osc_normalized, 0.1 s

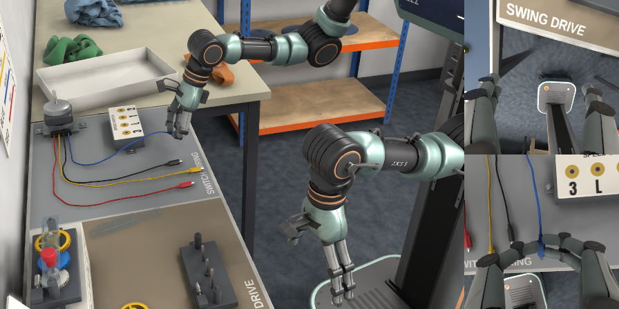R 550 -353 45, 37 -6 -93, -20 -98 -2, 4, tips 0 -12 130, 12 9 131, -12 10 131. L 505 189 67, 0 0 -100, 0 -100 0, 126, tips 0 75 145, 12 -74 147, -12 -74 147. Base. Camera 932 681 724, -39 -73 -56, -89 46 1

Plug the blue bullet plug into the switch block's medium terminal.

[0.038, -0.100, 0.044, -0.009, -0.170, 0.016, 1.00, 0.000, 0.000, 0.000, 0.000, 0.000, 0.000, 0.000, 0.000, 0.000, 0.000, 0.000, 0.000, 0.000, 0.000, 0.000, -1.00, 0.000, 0.000, 0.000, 0.000, 0.000, 0.000, 0.000, 0.000, 0.000, 0.000, 0.000, 0.000]
